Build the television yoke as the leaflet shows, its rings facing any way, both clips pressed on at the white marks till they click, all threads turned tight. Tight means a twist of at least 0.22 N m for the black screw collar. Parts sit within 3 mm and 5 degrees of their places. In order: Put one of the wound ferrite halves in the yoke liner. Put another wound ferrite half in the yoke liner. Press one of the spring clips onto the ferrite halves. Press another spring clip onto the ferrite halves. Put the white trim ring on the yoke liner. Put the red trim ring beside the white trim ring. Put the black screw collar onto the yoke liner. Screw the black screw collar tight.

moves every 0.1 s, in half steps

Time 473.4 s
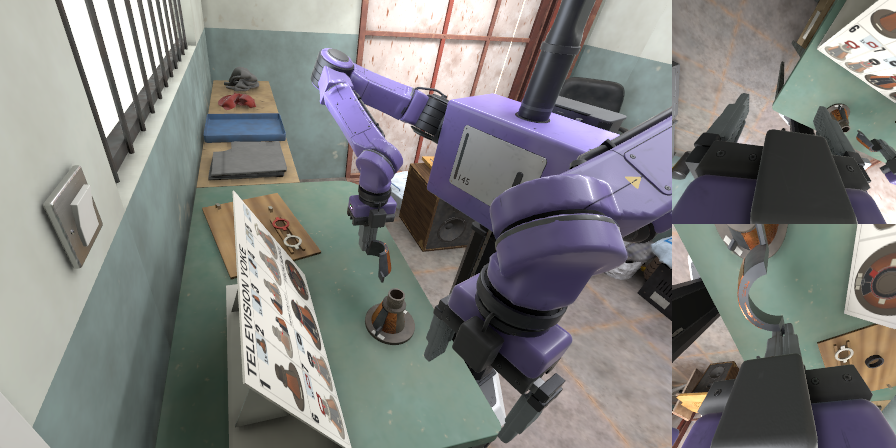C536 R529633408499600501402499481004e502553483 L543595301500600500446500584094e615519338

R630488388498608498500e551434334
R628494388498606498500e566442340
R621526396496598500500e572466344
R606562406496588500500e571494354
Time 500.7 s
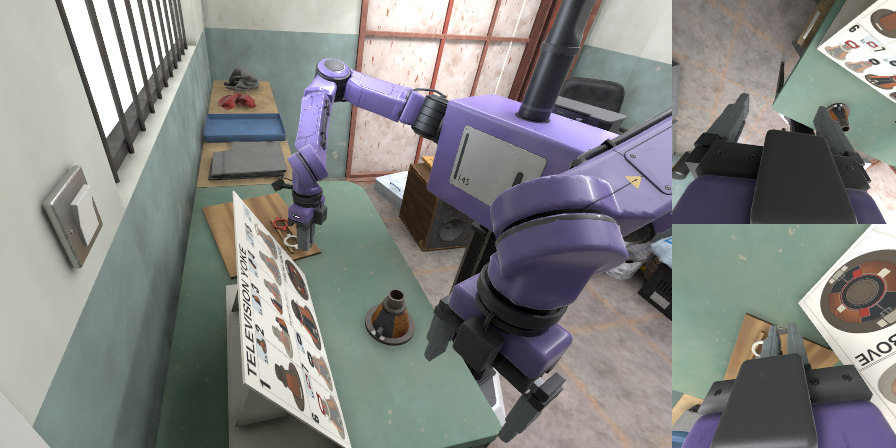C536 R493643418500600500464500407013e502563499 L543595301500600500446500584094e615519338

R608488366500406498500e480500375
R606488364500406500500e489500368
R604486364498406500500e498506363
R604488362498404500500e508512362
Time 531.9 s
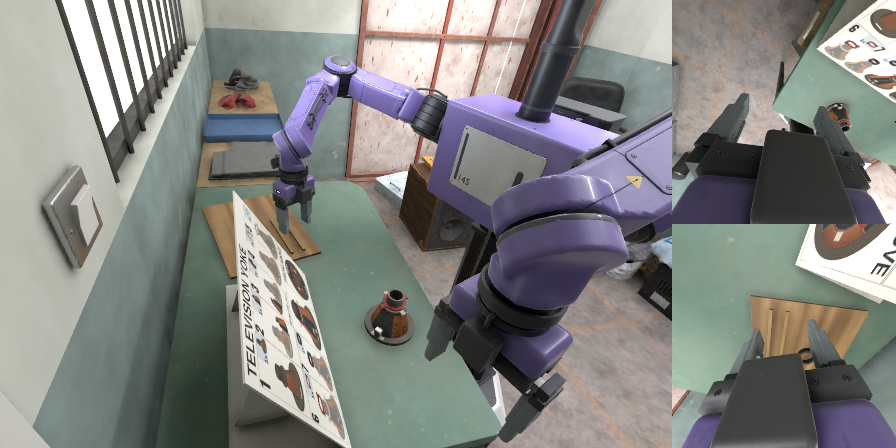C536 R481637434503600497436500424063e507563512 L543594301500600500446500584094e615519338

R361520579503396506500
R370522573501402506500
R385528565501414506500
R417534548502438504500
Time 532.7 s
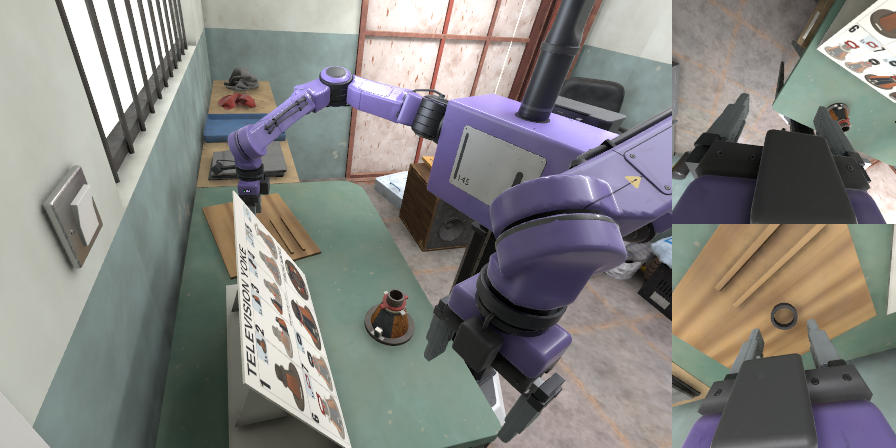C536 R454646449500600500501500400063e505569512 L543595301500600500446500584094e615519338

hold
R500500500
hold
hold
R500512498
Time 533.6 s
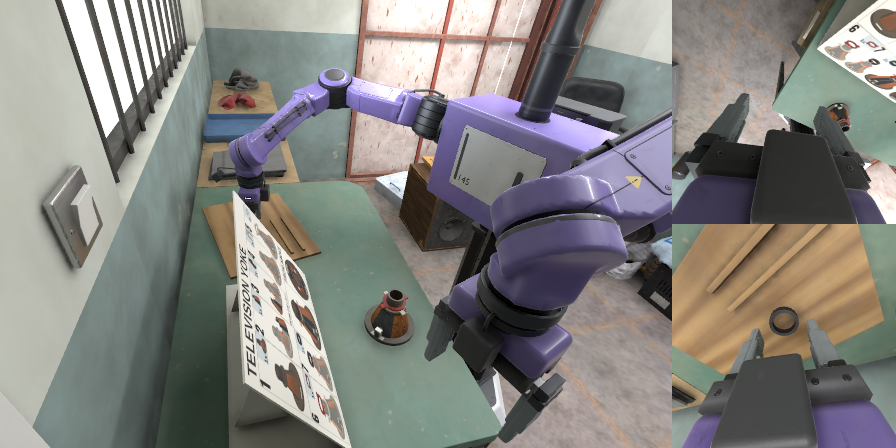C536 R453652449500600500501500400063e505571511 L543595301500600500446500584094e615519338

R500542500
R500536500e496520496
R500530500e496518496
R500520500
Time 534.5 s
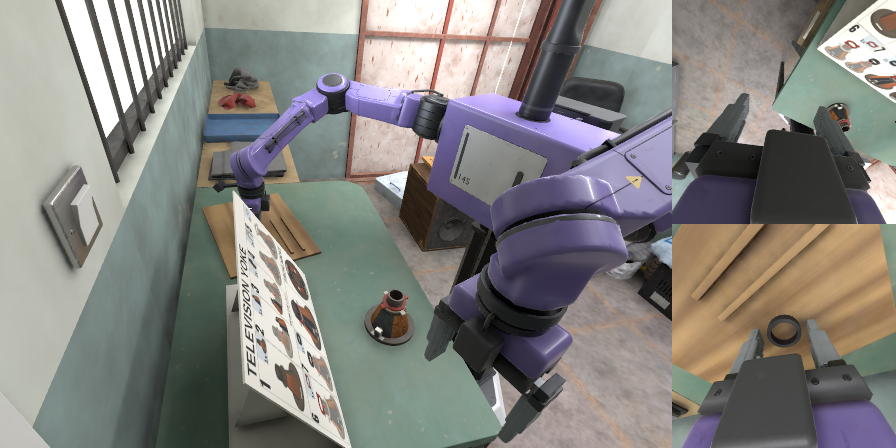C536 R453658449500600500502500400063e504574509 L543595301500600500446500584094e615519338

R500500500500500500460
R500500500500500500460
R500500500500500500490
R500500500500500500490
R500500500500500500490
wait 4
R502486500
R506470499500496500500
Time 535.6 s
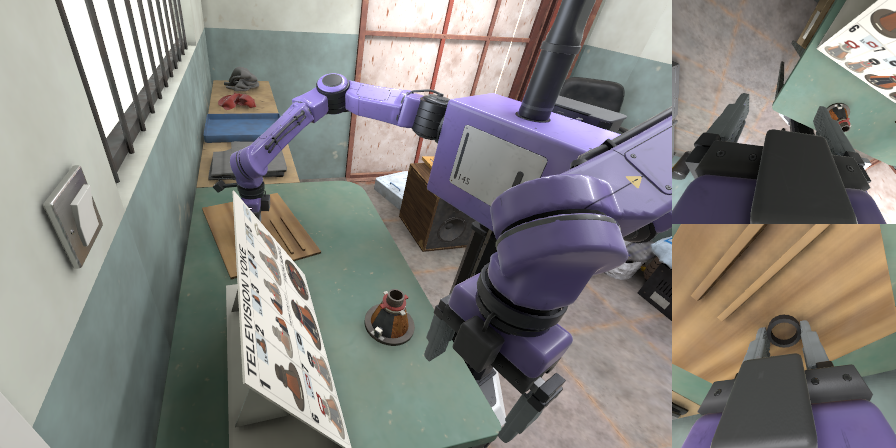C536 R453658449500600500502500400045e504574509 L543595301500600500446500584094e615519338

R531456489500482500500
R563450476500464500500
R598452464500444500500
R625456454500428500500
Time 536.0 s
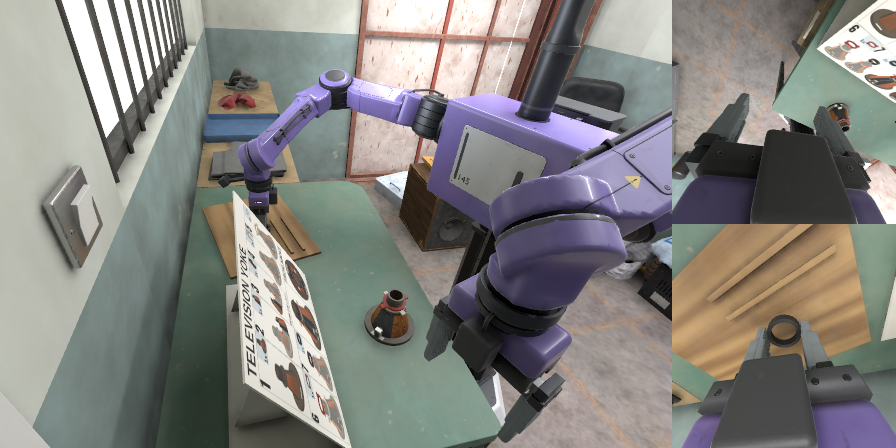C536 R461651446499600500517500401045e506571513 L543595301500600500446500584094e615519338

R642460450500418498500
R650464445500412498500e507494511
R651466441502410498500e498494496
R649468435500408498500
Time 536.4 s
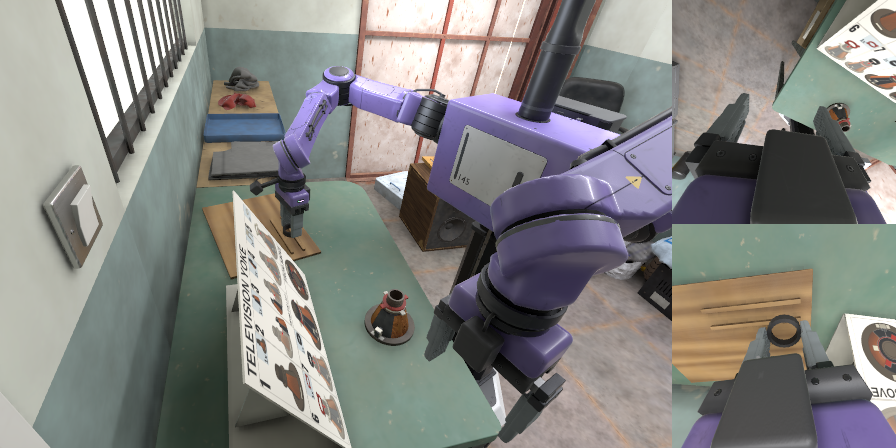C536 R483645438499600500558500419045e507570516 L543595301500600500446500584094e615519338

R644466426500408498500
R639466417500408498500
R632464407500406500500
R625466396500406500500e467474390
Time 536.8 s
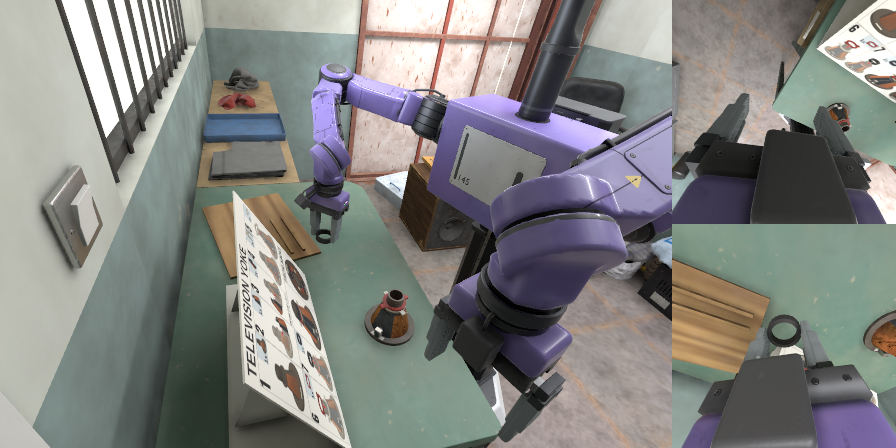C536 R505639425499600500590501457045e504566507 L543594301500600500446500584094e615519338

R616466385500406498500e469480370
R607466376500408498500
R598466369500408498500
R592466364498410498500
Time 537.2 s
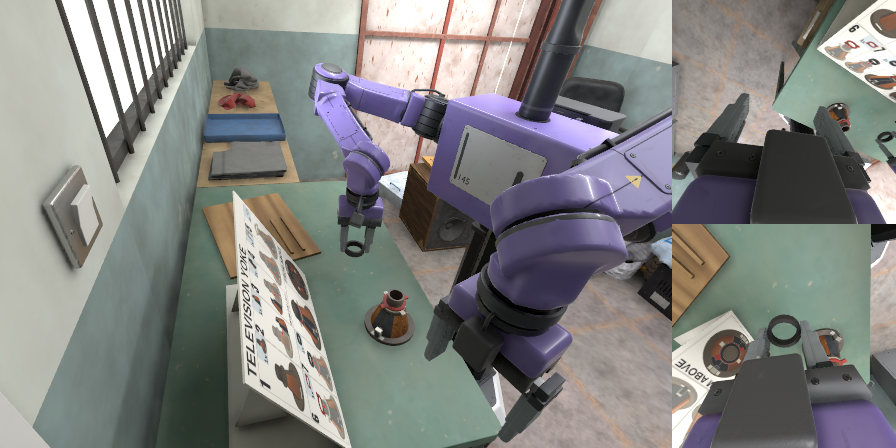C536 R522634407499600501600501507045e500562485 L543595301500600500446500584094e615519338

R590468362498410498500e511502346
R586472364498412498500e521512353
R579486375498420498500e527522366
R567500394498434498500e529526388
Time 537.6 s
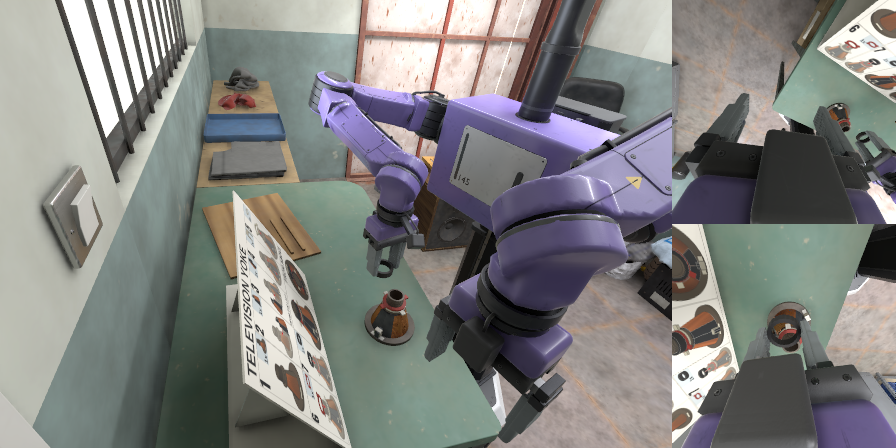C536 R535630386500600501585500552045e502563461 L543595301500600500446500584094e615519338

R545518428498456498500
R524528462498476500500
R510524485
hold
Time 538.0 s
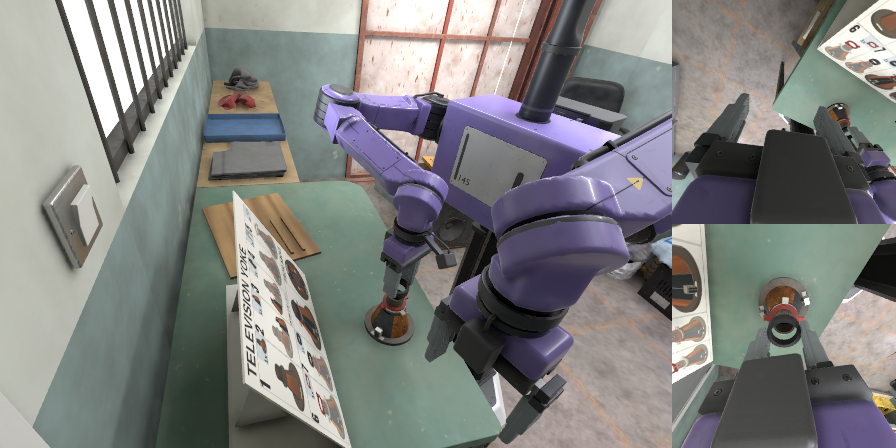C536 R541633377500600501574500567045e505567452 L543595301500600500446500584094e615519338

R502506500
hold
hold
hold
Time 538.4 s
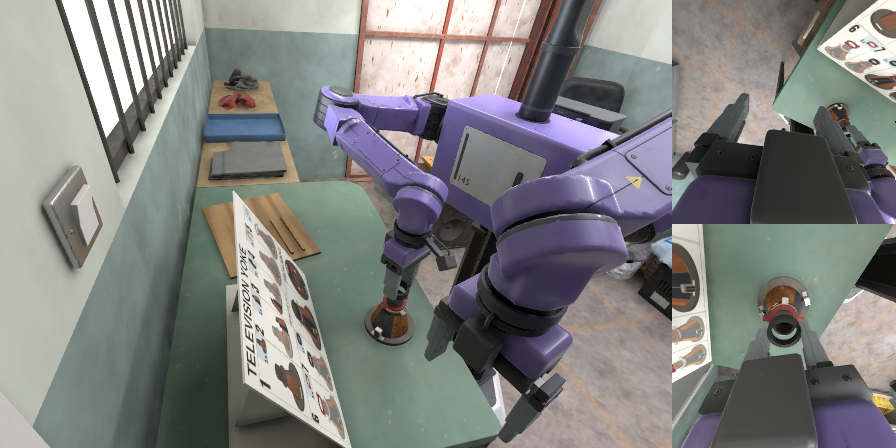C536 R541634377500600500574500568045e505567451 L543595301500600500446500584094e615519338

hold
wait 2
R500506500
R500510500
R500514500
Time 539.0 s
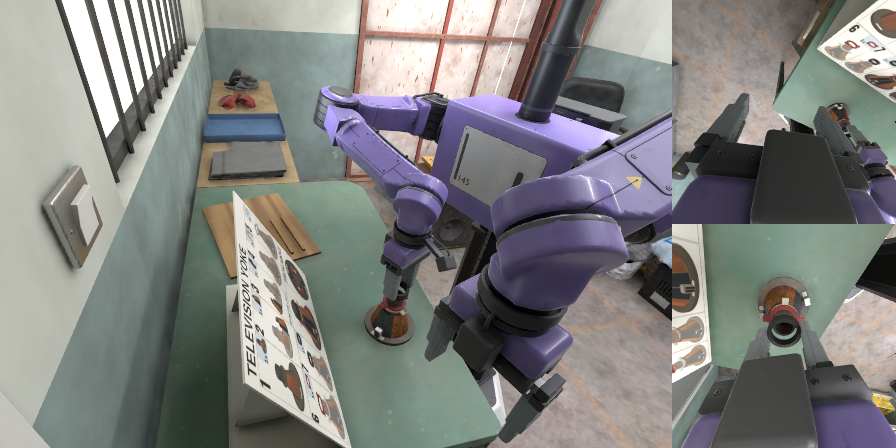C536 R541634377500600500574500567045e505567451 L543595301500600500446500584094e615520338

R500514500
R500514500
R500512500
hold
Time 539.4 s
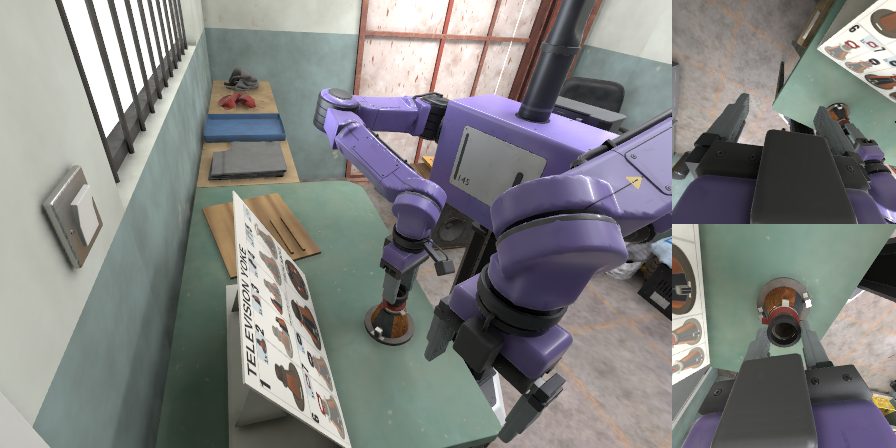C536 R541637377500600500574500567045e505569451 L543595301500600500446500584094e615520338

hold
hold
hold
R500508500
R500514500
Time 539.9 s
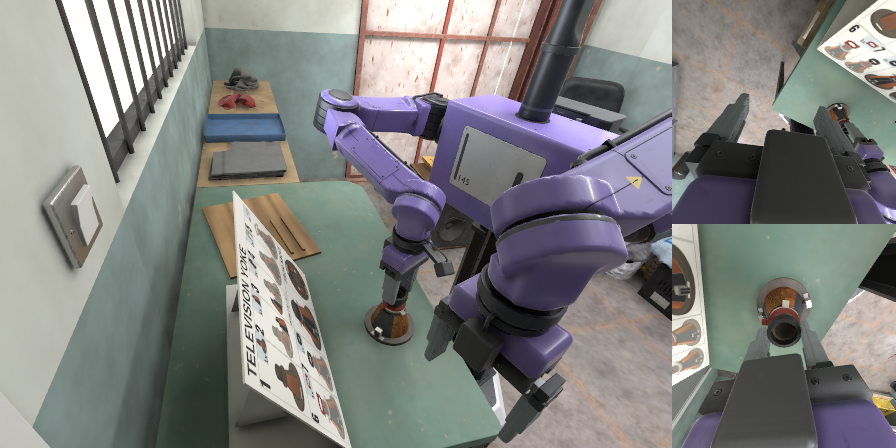C536 R541637377500600500574500567045e505569451 L543595301500600500446500584094e615520338

R500518500
R500516500
hold
hold
hold
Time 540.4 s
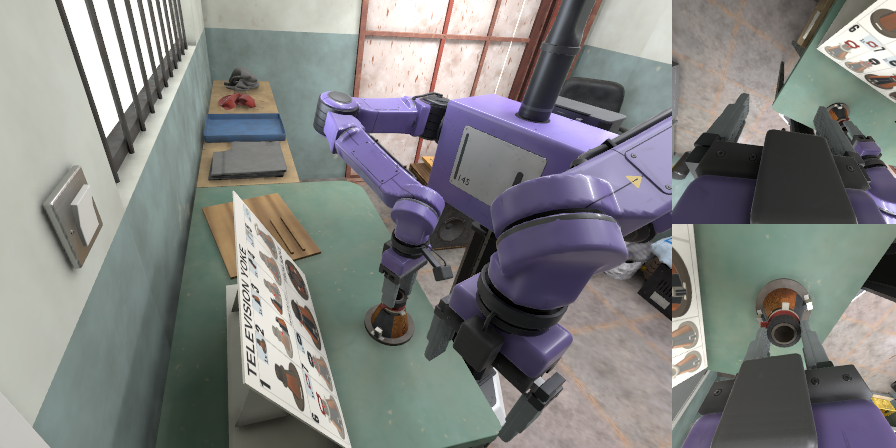C536 R541639377500600500574500568045e505570451 L543594301500600500446500584094e615519338

hold
R500504500500522500500e500500500 L509510509502492496460
R500504500500548500500 L522520520507480491460
R500504500500586500500 L544540543514462481460
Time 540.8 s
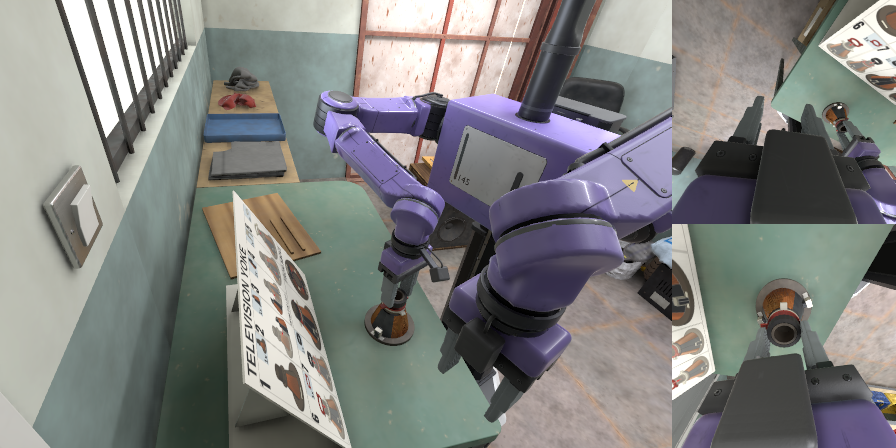C536 R541640377500600500582500557045e505570451 L545596303502600502442500581045e615519338

R500504500500616500500e506464497 L560556560522446476477
R500504500500638500500 L576574580531432471500
R500504500500646500500 L583584593539422470500
R500504500500648500500e517448492 L578590602545416472500e514508483
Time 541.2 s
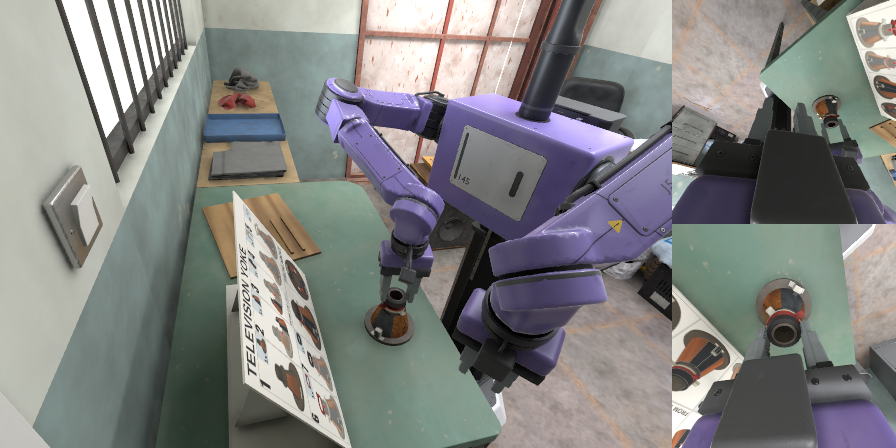C536 R541640377500600500599500488045e506563450 L556608315513597521416499555032e615518340

R500504500500648500500 L568592607549412475500e519516470
R502504500500650500500 L549594613552412481500
R502504500500650500500e525446488 L529594615556410487500
R502504500500650500500 L506596619557410496500
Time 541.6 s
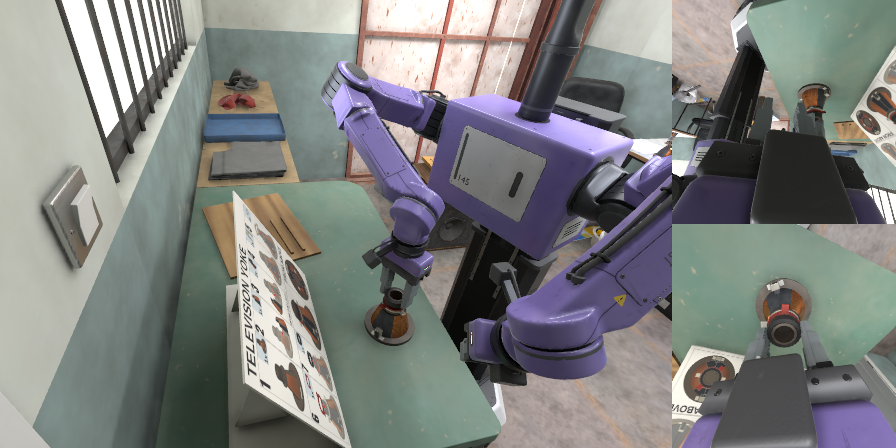C536 R541640377500600500568500427045e510554448 L563621331507587548401499516032e618521335

R502504500500650500500e532448485 L486596621556410502500
R502504500500650500500 L466598621555410510500
R502504500500650500500 L450598622553412515500
R502504500500650500500e544446480 L444596613548416521500
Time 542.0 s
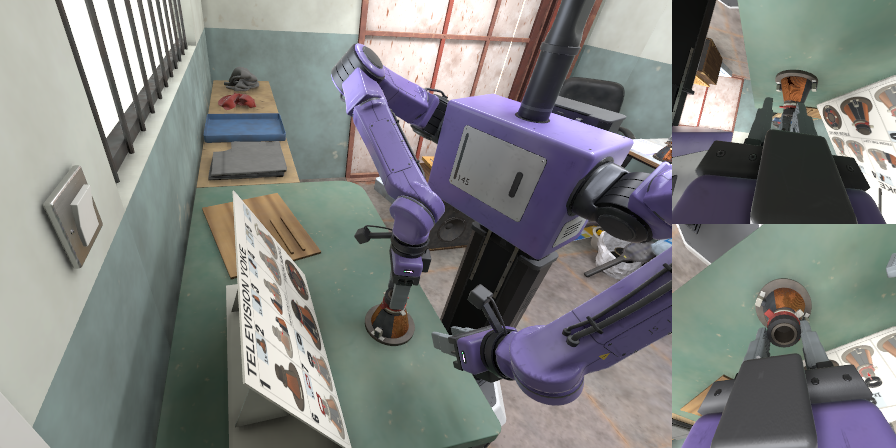C536 R541640377500600500483500401045e515545446 L558638353471566570408500462032e622532322

R502504500500650500500 L446590601540424522500
R502504500500650500500 L459578572528440517500
R500504500500648500500 L469566547517460512500
R500504500500650500500e560454478 L477550528507478507500
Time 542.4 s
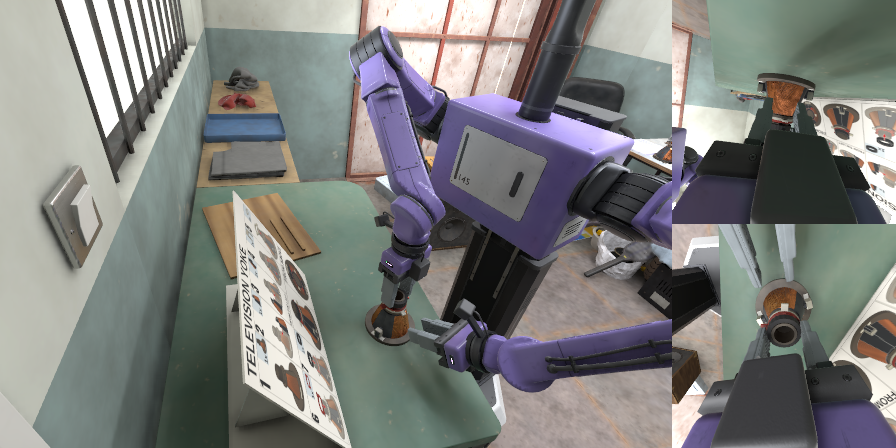C536 R541640377500600500417500444045e523536443 L552651365445551566423501436032e630556307

R500504500500650500500 L480540524
R500504500500650500500 L480530520
R498504500500646500500 L480526518
R498504498500626500500 L487524511500498502500
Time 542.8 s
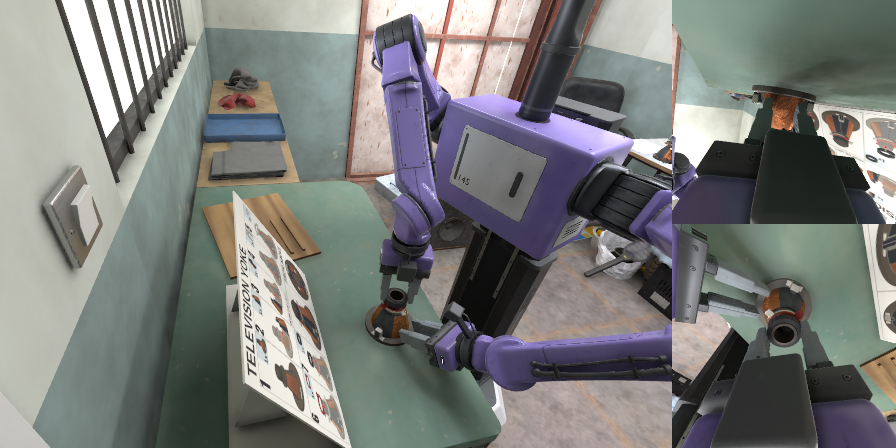C536 R541640377500600500402500522045e534530440 L549656369443550565425500434032e629565305

R498504498500600500500 L493524505
R498504500500564500500 L496524500
L498524498
hold
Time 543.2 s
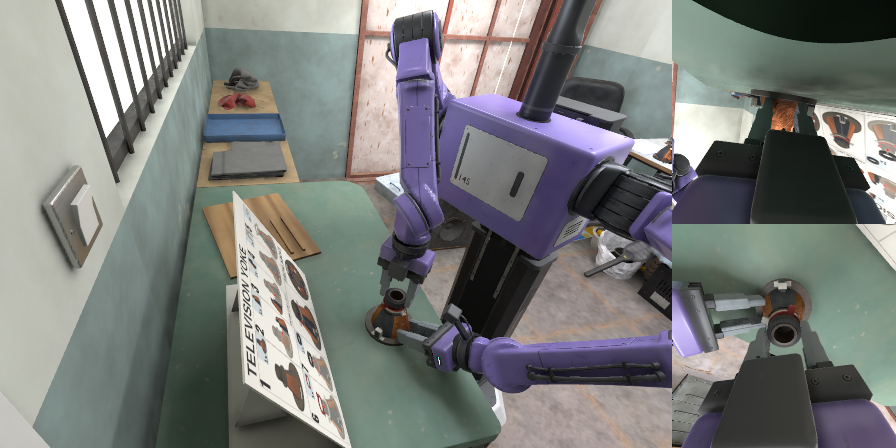C536 R541640377500600500416500554045e540527437 L548657369442548565425499434032e629569305

hold
hold
hold
R498504500500500498510
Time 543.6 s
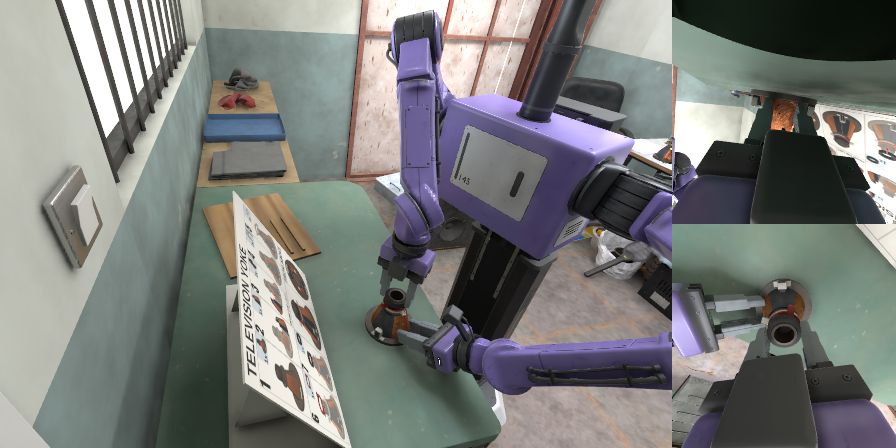C536 R541640377500600500417500555045e541527437 L548657369441547566425499434032e629570305

hold
hold
hold
R496500496500488500500e490504503 L500526496
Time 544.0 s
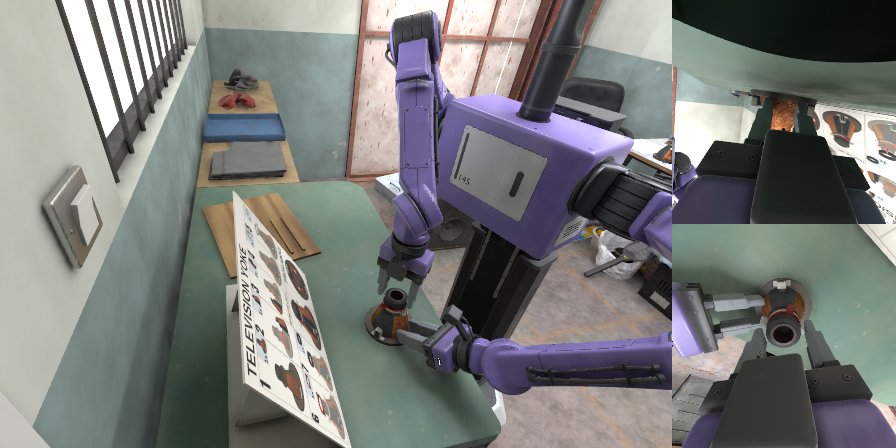C536 R541640377500600500417500555055e540527437 L548657369441547566425500434032e629570305

R496500496502466500500
R496500496500432500500
R496500498500396500500
R496502498500502500500 L496502498500500500500
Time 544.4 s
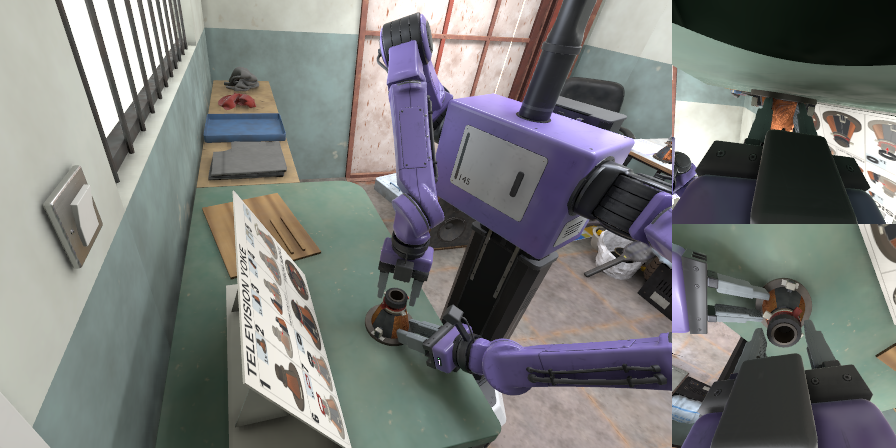C536 R541640377500600500402500521055e536529439 L548657369441547566425500434032e629570305

hold
hold
hold
hold
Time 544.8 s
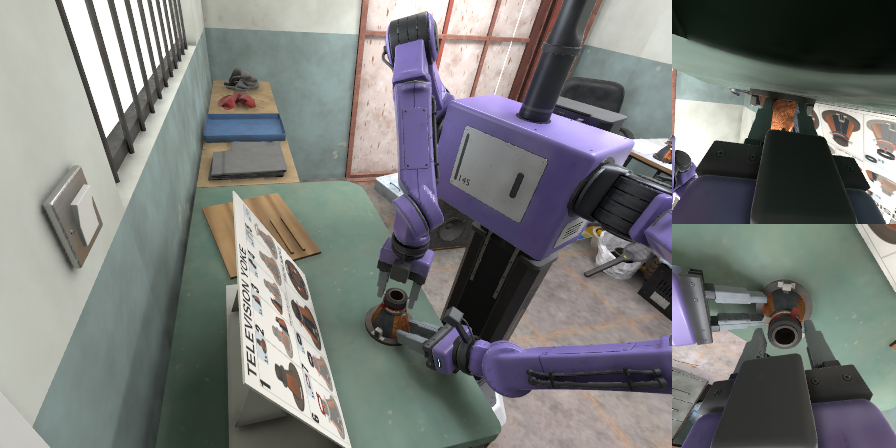C536 R541640376500600500410500543055e539528438 L548657369441546566425500433032e630570305

R498500502500480500500
R498500502500452498500e469512511
R500500502500412498500
R500500502500384498500
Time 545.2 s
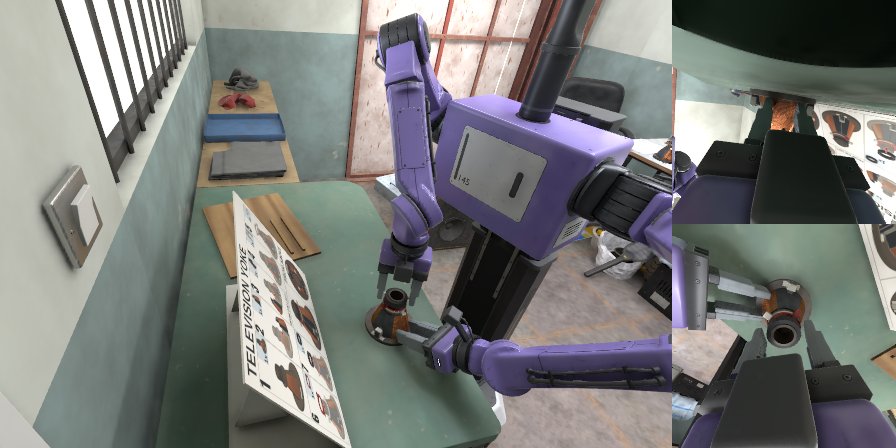C536 R541640377501600500401501516055e535529439 L548657369441546566425500434032e630570305

R500500502500364500500e431538523
R498500502500356500500
R498500500500354500500
R498500500500352500500
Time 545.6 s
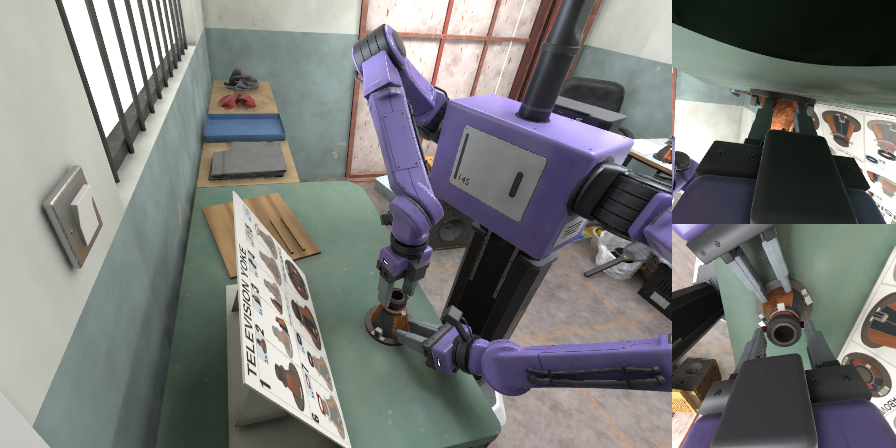C536 R541640377501600501419501442055e525535443 L547657369441546566425500433032e630570305

R500500500498352500500e444552520
R500500500498352500500
R500502500498352500500e450558519
R498502500500354500500
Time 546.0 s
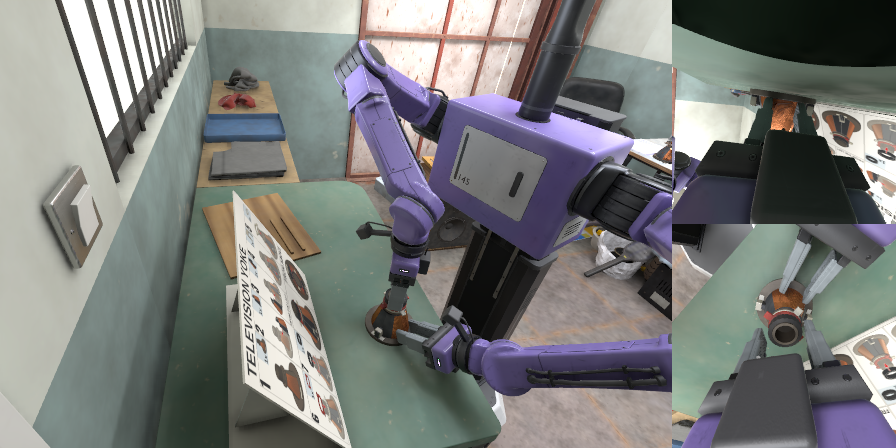C536 R541640377500600500487500401055e516544446 L548657369441546566425500433032e630570305

R498502500500354500500e460560514
R498500500500354500500
R500500500500352500500e469558513
R500500500498352500500
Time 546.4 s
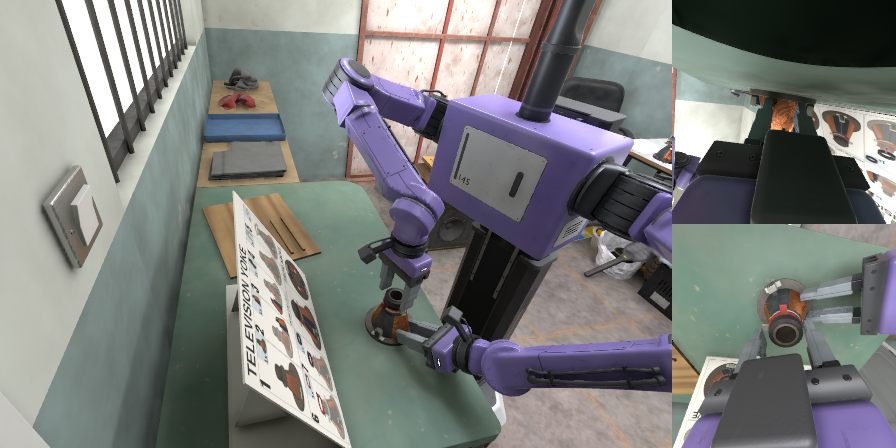C536 R541640377500600501562501422055e511553448 L548657369441546566425500433032e630570305

R500502500498352500500e475558512
R498500500498356500500
R500500500500374500500e483550508
R498500500500400500500
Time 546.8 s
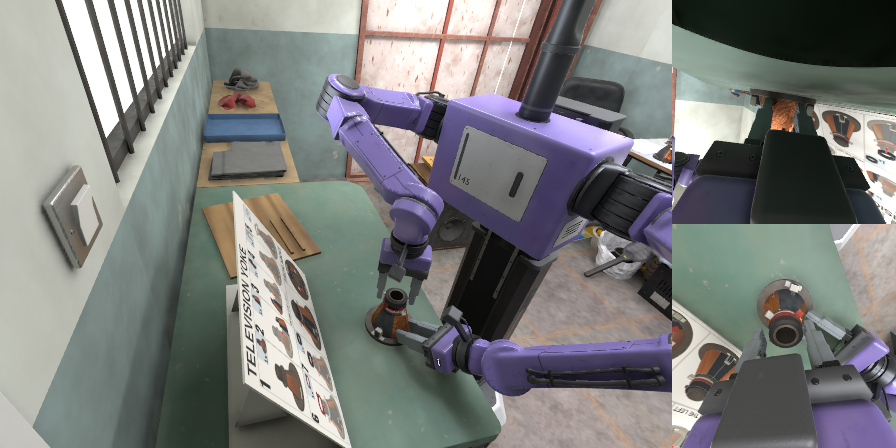C536 R541640377500600500599500487055e507561450 L547657369441546566425500434032e630570305

R500502500500438500500
R500500498500468500500
hold
R500500500
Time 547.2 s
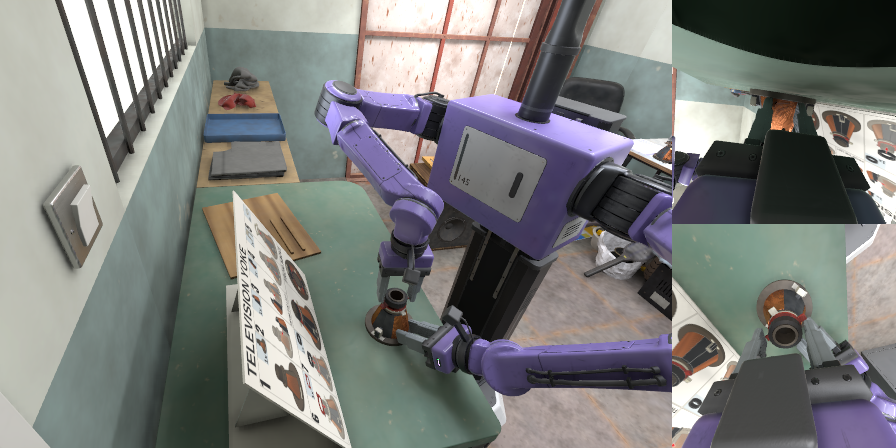C536 R541640377500600500600500507055e506564450 L547657369441546566425500434032e630570305

hold
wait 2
R500500500500500500460
R500500498500500500460
R500500498500500500460
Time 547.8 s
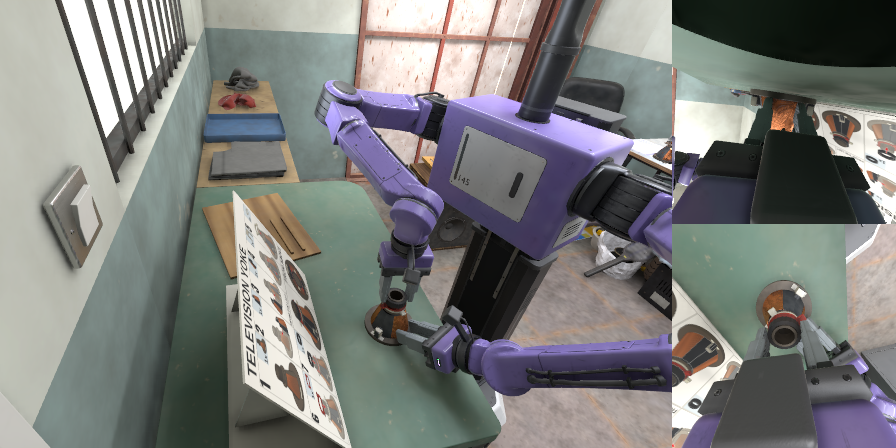C536 R541640377500600500600500507045e506564450 L548657369441546566425500434032e630570305

R498500500500500500490
R498500500500504500490
R498502500500522500490
R498502500500546500500
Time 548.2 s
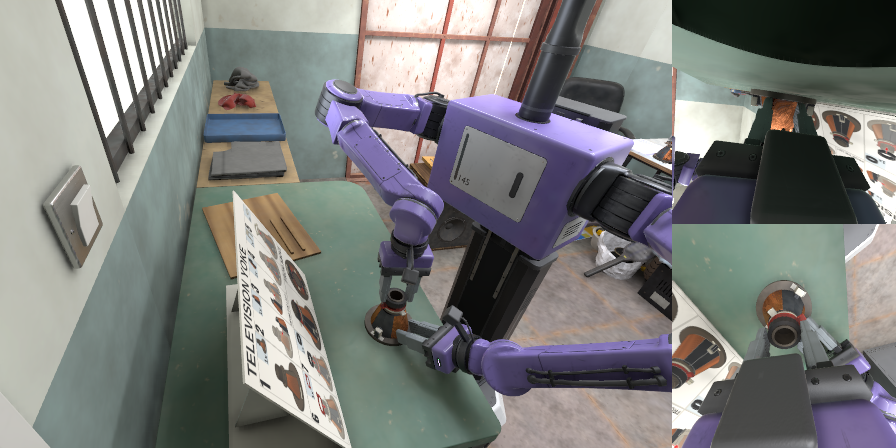C536 R541640377500600500600500502045e506564450 L548657369441546566425500434032e630570305

R498504500500582502500e509474493
R498504500500610502500
R498504500500630500500
R498504500500638500500e521450488
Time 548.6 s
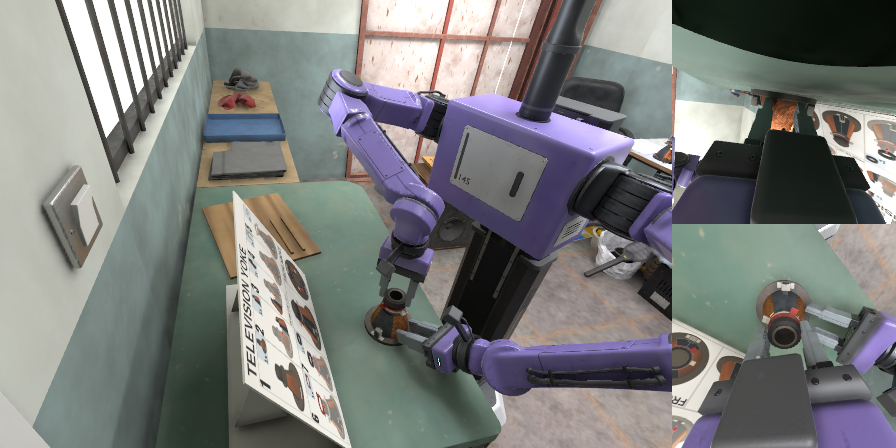C536 R541640377500600500585500447045e508559449 L548657369441546566425500434032e630570305

R498504500500642500500
R498504500500642500500e527452487
R496504500502644500500
R496504502502642500500e534450485
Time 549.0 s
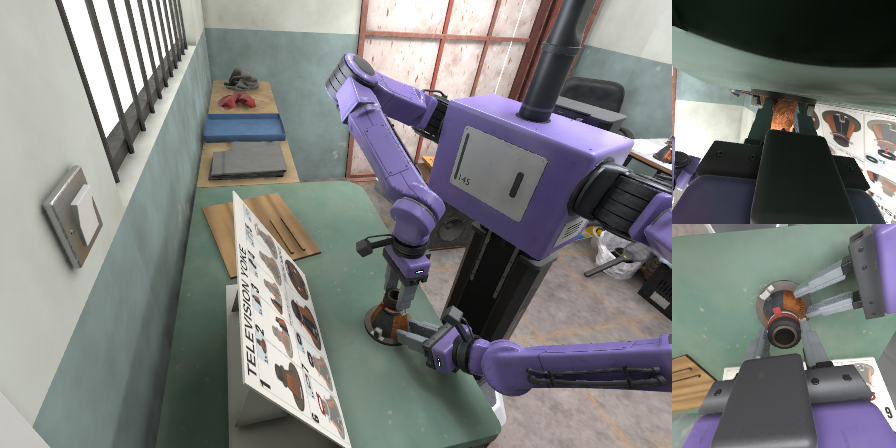C536 R541640377500600500524500403045e512550447 L548657369441546566425500434032e630570305

R496504502502644500500
R496504502502642500500e540448484
R498504502502642500500
R498504504502642500500e546452482
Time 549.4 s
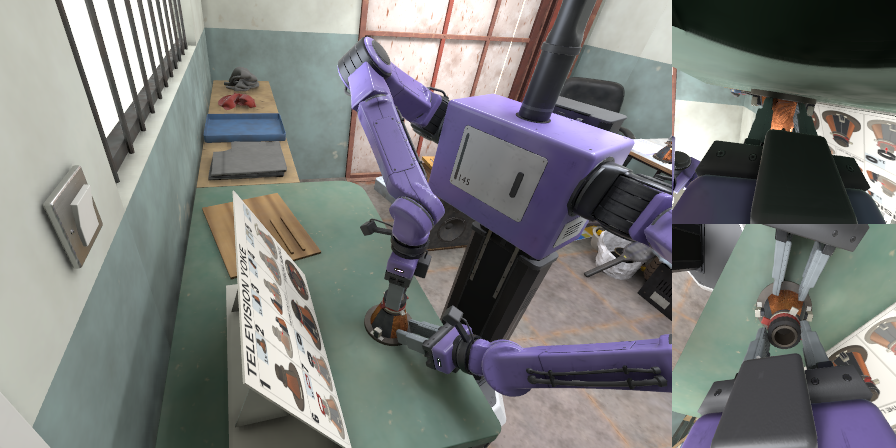C536 R541640376500600500449500414045e518542445 L548657369441546566425500434032e630570305

R498504504502642500500
R498504504502644500500
R498504504502644500500e560456478
R500504504502644500500
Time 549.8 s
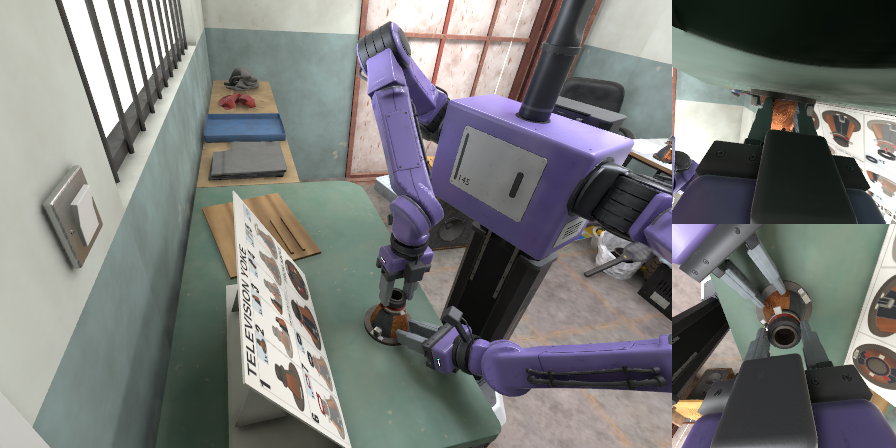C536 R541640376500600499403500475045e527534442 L548657369441546566425500434032e630570305

R500504504502642500500
R500504504502638498500
R500504504502620498500
R502504504502596498500e542482484
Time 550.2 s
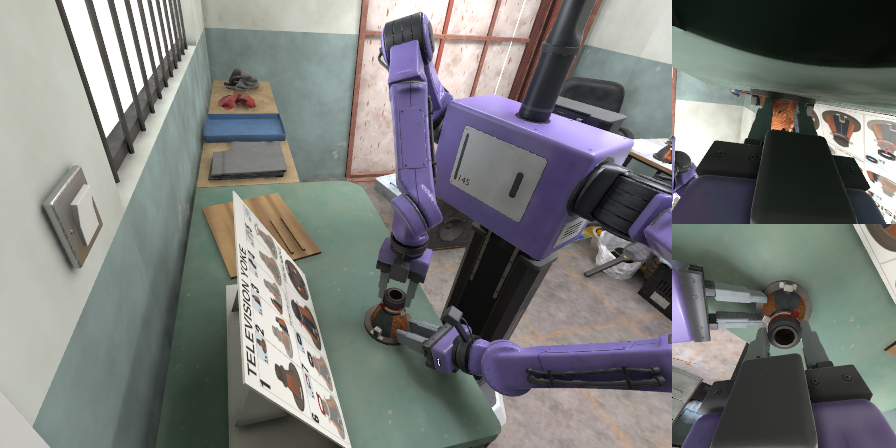C536 R541640377500600500411500545045e537528439 L548657369441546566425500434032e630570305

R502504504500562500500
hold
hold
hold
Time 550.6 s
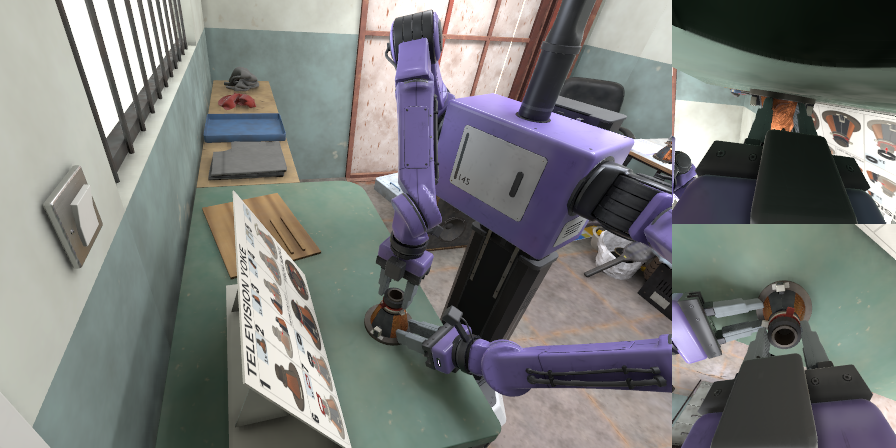C536 R540640377500600499421500562045e541527437 L547657369441546566425500434032e630570305

hold
R502504502500500498510
hold
hold
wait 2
